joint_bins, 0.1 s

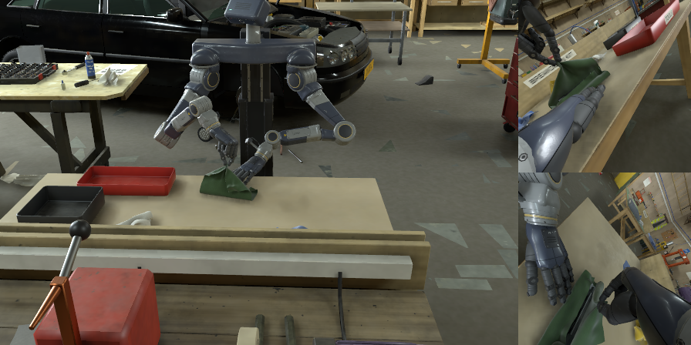R joints 38 48 -59 107 59 -86 -35, 468 -78 949, 25 -6 -97, 23 97 0, 0, tips 15 40 123, 16 54 124, 7 45 63, -11 43 56, -22 42 51. L joints 51 45 -129 113 -13 -49 71, 350 -31 787, 17 -23 -96, -80 54 -27, 30, tips 55 -104 75, 27 -143 97, 4 -154 102, -17 -145 97, -39 -123 85. Torso joints 562. Base. Camera 2239 151 1744, -90 -5 -43, -6 100 -1

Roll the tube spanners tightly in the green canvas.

128 128 128 128 128 128 128 0 128 128 128 128 128 128 128 128 128 128 128 128 128 128 128 128 128 128 128 128 128 128 79 128 128 128 128 128 128 128 128 128 128 128 128 128 128 128 128 128 128 128
